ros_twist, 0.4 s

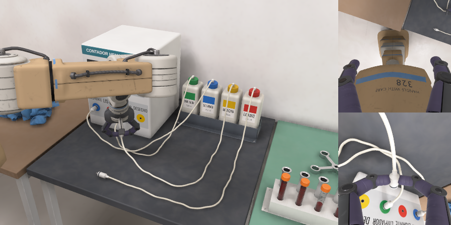R 418 -392 73, 33 8 -94, -23 97 0, 9, tips 0 -14 129, 0 12 129. L 282 -31 493, 0 0 -100, 0 -100 0, 126, tips 0 75 146, 0 -74 147. Camera -465 -602 695, 86 5 -51, 7 -100 2

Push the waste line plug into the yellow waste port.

right_twist: {linear: {x: 0.101, y: -0.076, z: 0.014}, angular: {x: 0.00, y: 0.00, z: -1.12}}
right_gripper: {position: 0.000}
right_thumb: {thumb_x: 0.000, thumb_y: 0.000, thumb_z: 0.000}
right_index: {index_x: 0.000, index_y: 0.000, index_z: 0.000}
left_twist: {linear: {x: 0.000, y: 0.000, z: 0.000}, angular: {x: 0.00, y: 0.00, z: 0.00}}
left_gripper: {position: 0.126}
left_thumb: {thumb_x: 0.000, thumb_y: 0.000, thumb_z: 0.000}
left_index: {index_x: 0.000, index_y: 0.000, index_z: 0.000}
